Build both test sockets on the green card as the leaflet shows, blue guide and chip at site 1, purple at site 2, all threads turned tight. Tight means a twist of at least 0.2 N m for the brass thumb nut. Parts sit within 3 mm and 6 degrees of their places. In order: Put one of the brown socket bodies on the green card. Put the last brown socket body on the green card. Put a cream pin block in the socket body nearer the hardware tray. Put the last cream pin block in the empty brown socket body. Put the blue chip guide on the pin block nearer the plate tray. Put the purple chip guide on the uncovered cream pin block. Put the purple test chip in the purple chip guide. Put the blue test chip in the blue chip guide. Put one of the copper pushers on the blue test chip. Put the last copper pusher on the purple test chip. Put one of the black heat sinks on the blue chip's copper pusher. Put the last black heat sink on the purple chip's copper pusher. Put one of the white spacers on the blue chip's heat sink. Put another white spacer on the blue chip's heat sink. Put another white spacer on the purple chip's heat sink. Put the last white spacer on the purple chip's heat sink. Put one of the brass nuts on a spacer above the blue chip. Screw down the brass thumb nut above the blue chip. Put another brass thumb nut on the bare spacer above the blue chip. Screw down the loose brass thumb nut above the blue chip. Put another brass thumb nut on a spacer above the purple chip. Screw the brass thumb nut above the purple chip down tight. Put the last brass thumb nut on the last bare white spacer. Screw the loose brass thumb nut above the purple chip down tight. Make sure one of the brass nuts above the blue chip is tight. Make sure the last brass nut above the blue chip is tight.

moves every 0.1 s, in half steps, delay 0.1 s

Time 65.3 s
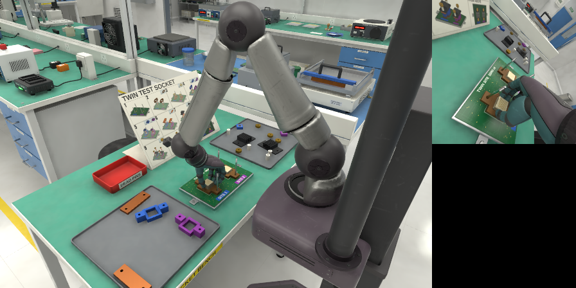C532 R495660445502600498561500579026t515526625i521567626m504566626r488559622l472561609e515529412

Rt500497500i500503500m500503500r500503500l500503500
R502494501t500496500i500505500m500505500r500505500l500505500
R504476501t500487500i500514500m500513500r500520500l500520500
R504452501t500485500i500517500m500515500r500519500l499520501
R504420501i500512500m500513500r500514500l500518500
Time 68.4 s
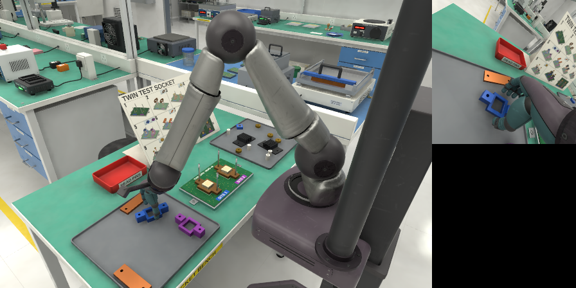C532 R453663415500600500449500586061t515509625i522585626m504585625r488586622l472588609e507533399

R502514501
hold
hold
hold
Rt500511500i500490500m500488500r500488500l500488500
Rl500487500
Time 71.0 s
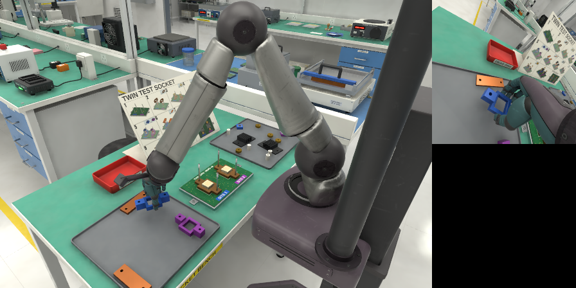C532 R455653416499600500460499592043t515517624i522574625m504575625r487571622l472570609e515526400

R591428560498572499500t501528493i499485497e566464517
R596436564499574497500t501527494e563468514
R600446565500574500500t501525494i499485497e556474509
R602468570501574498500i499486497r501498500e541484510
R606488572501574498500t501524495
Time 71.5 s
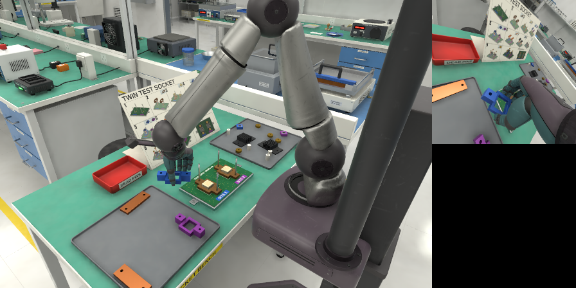C532 R472638428500600500509500600042t515517624i521575626m504575625r487571621l472570609e529519402

R601508570501570498500i499487497
R592518562501564498500t501523495
R578520551500552500500
R561518538500540500500
R536510523500524500500
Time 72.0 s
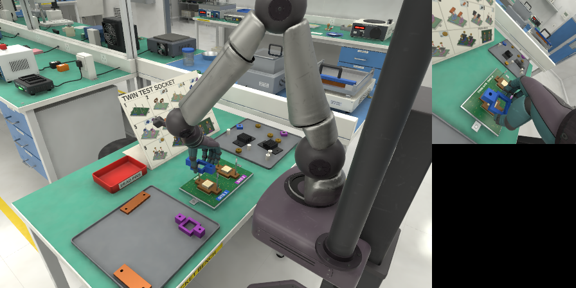C532 R493639442500600500556500583042t515517624i521574626m504575625r487571622l472570609e532518406

hold
hold
hold
hold
R504500501
R505504504499498502500
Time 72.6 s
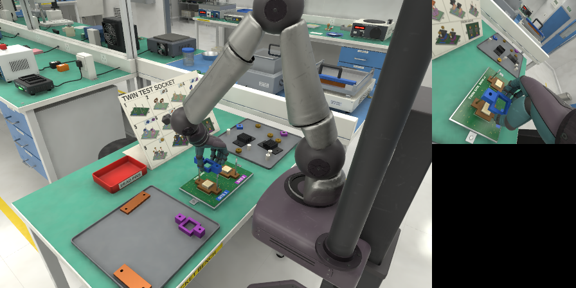C532 R496640444500600500562500578042t515517624i521574626m504575625r487571622l472570609e531518406

R505506504501498504500
R505510504
R504510501
R504512501
R502512501
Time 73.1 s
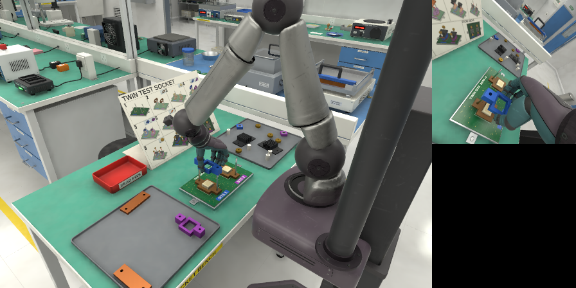C532 R496642445498600500562501579042t515517624i521574626m504575625r487571622l472570609e531518406

R504512501
R503512499
R503512499
R503512499
R504512501
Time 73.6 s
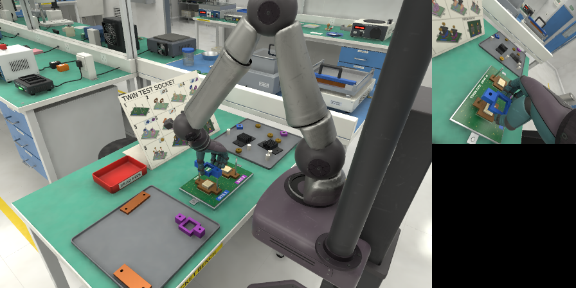C532 R496645445498600500561501579042t515517624i521574626m504575625r487571622l472570609e528520407

R504508501
R506506502
hold
R502500501
R500500500
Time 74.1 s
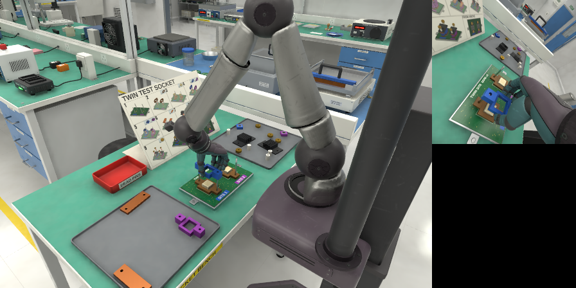C532 R496647445498600500562501579042t515517624i521574626m504575625r487571622l472570609e527520407

R498500499
hold
R503500499
hold
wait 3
R504510499
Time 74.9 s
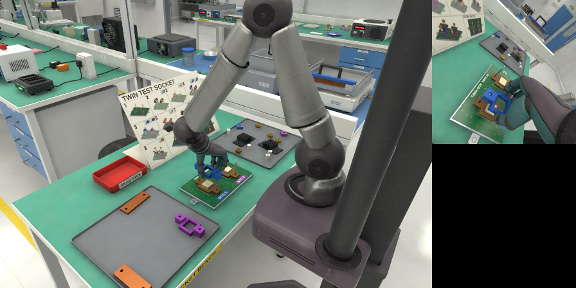C532 R496647445498600500561501579042t515517624i521574626m504575625r487571622l472570609e527521407

R504524499
R504538501
R502546501498500499500
R502548501
R502546501
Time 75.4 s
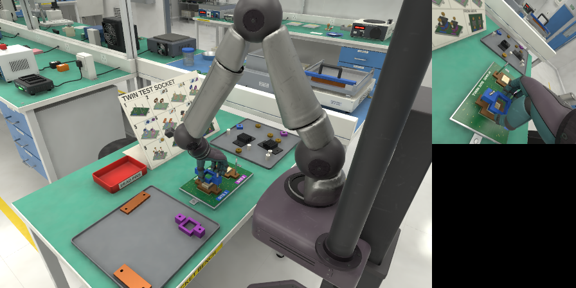C532 R496653445499600500561501579042t515517624i521574626m504575625r487571622l472570609e522523408

R503538499501500498500e466526513
R503530499
R503518499
hold
hold
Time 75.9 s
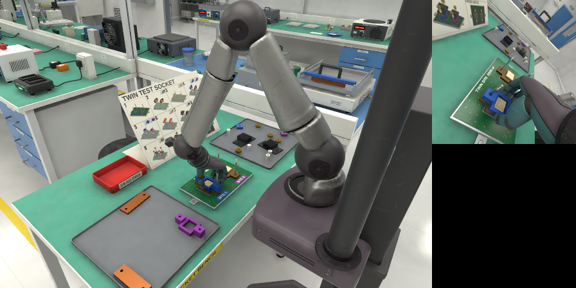C532 R496661445500600500562500579042t515517624i521574626m504575625r487571622l472570609e515528411

hold
Rt501512498i500494499m500495499
R502498501t500499500i500499500m500499500r500499500
R502496501t500498500i500502500m500502500r500502500l500502500
R502490501t500496500i500504500m500504500r500505500l500505500
R502468501t500492500i500511500m500511500r500515500l500516500
R504442501r500514500l500516500
R504410501t500496500i500506500m500506500
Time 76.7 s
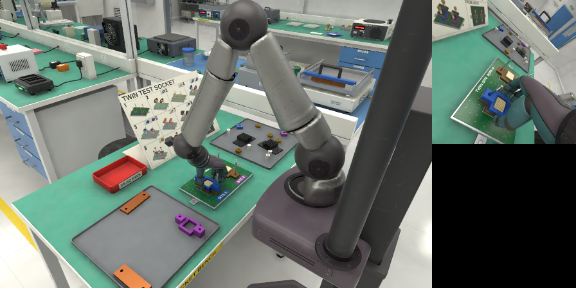C532 R496659445500600500562500579053t515512624i521580626m504580626r487577622l472577610e516527411

R503390497
R497386478r501500500
R489398454
R477436420
R471474396
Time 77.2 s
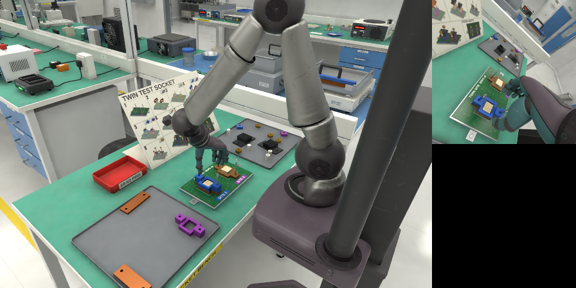C532 R496639442499600500562500579063t515508624i521586626m504586626r488586622l472588609e533517405

R465510382
R466534380
R469556385
R472572394e415540483
R476582407
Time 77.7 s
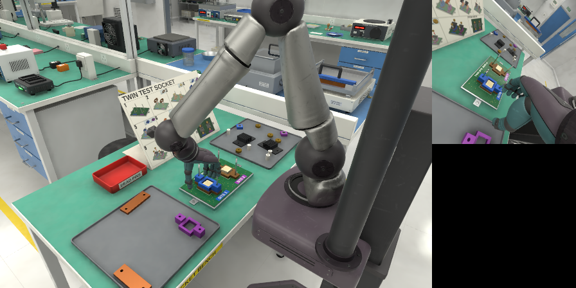C532 R489640420500600500562500579063t515508624i521586626m504586626r488586622l472588609e528519400

R478582418
R484570433
R489554447
R494534468
hold
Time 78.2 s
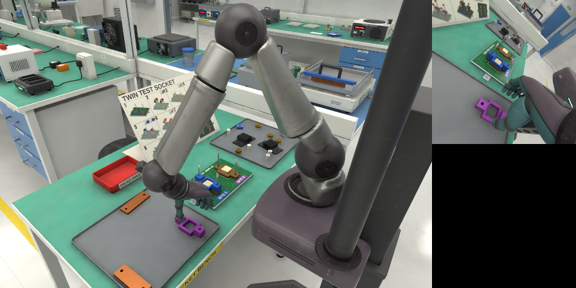C532 R484655403500600500562500579063t515508624i521586626m504586626r488586622l472588609e512528395

hold
hold
R503498499
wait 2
R502514501
R502528501
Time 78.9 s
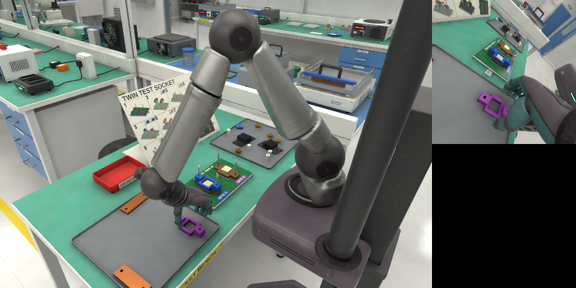C532 R483658401500600500562500579063t515508624i521586626m504586626r488586622l472588609e510530394

R502540501
R502540501e475524476
R504534501e479520469
R504526501e486516467
hold
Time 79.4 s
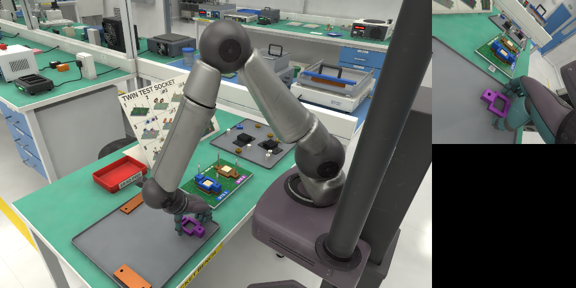C532 R483665401500600500562500579063t515508624i521586626m504586626r488586622l472588609e506534391

hold
hold
hold
Rt500512500i500489500m500488500r500488500l500488500
hold
Rt500511500i500489500m500488500r500488500l500490499
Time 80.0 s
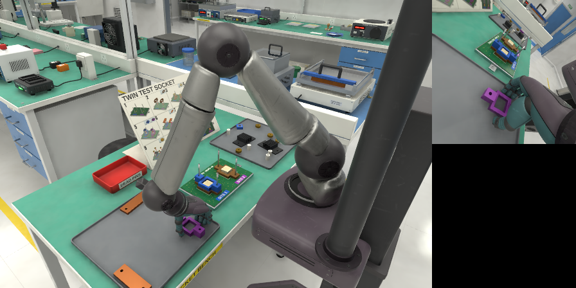C532 R483666401500600500562500579052t515513625i521580626m504580626r488580622l472581610e505535389

Rt500502499i500499499m500499499r500496500
Rt501515497i499493498m500497498
Rt502529493i499487497m500494498r500497499
Rt503534490i499483497m500492498r500496499
Rm500491498r500495499
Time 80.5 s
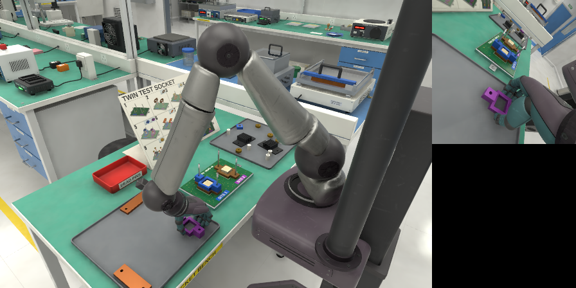C532 R483666401500600500562500579043t515519624i521576625m504576625r488573622l472575609e505535389

Rt502534489i500479495m500488497r500495499l500497500
Rt502533490m501487497r501495499
Rt501532490
Rt501531491i499480496m500488497
Rt501529491i499481496
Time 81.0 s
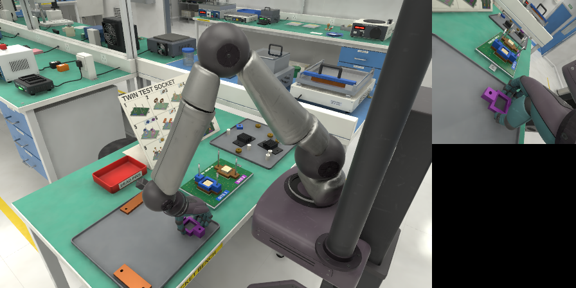C532 R483666401500600500562500579042t515519624i522576625m505577625r488569621l472572609e505535389

Rt501527493i499482497m500489498r500499500
R502496501t501526494i499483497
R502480501t501525494i499484497m500490498
R504458501t501524494
R505428504t502523494i499486497
R509408512t501522495m500491498
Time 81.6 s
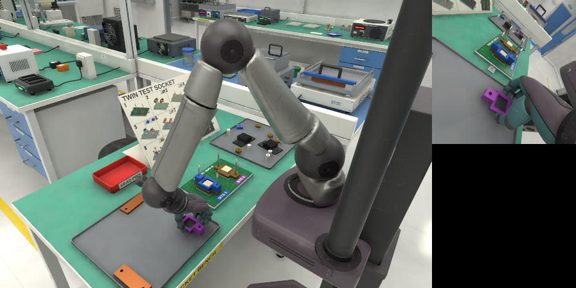C532 R483662401500600500562500579042t514519624i521576626m504576625r487569621l472572609e506533389

R518400534
R529402557t501524494
R538408577
R543416587
R546432597t502525494i500485497m500490498
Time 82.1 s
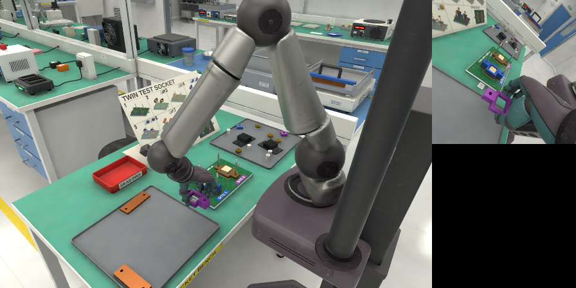C532 R488643411499600500561501579042t514519624i521576625m504576625r487569621l472572609e523522394

R550452605
R552476612
R555494615
R557508616
R557512616
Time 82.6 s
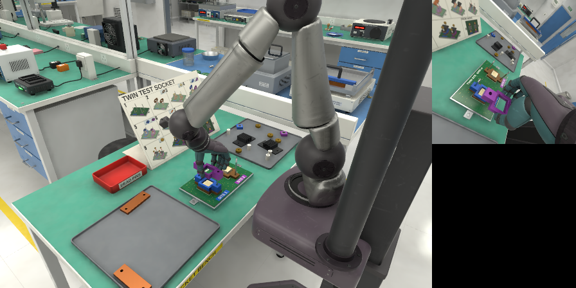C532 R497636433499600499562501579042t514519624i521576625m504576626r487569621l472572609e537516399

R557514616502502501500
R555514615
R553514608
R548512600
R540510580
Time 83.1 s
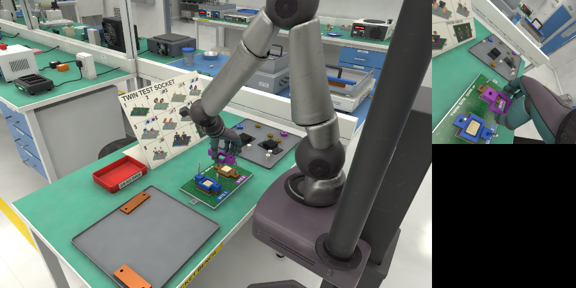C532 R508639456499600500562501578042t514519624i521576625m504576626r487569621l472572609e537516404

R531506562e494506528
R521504537
hold
R504500506500500500500
hold
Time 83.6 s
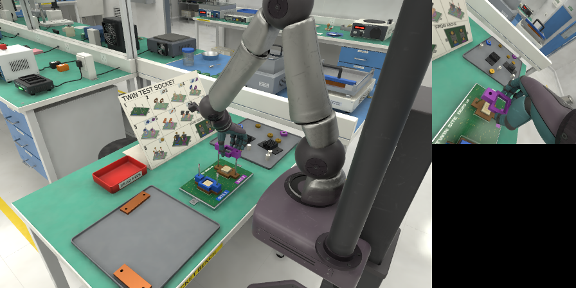C532 R513640466499600500562500578042t514519624i521576625m504576626r487569621l472572609e536517408

hold
hold
R502500501502500501500
R502504501
R502508501504500501500
R504510501
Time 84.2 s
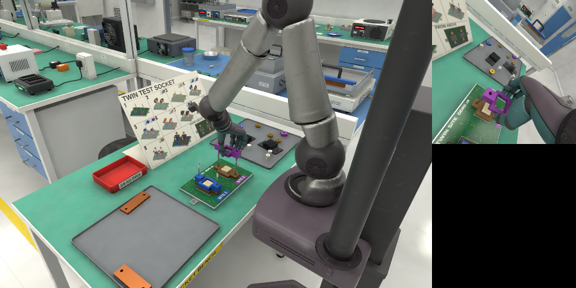C532 R513641466499600500562500578042t514519624i521576625m504576626r487569621l472572609e536517409

R504512501
R502512501
R502512501
R501512498
R503510499
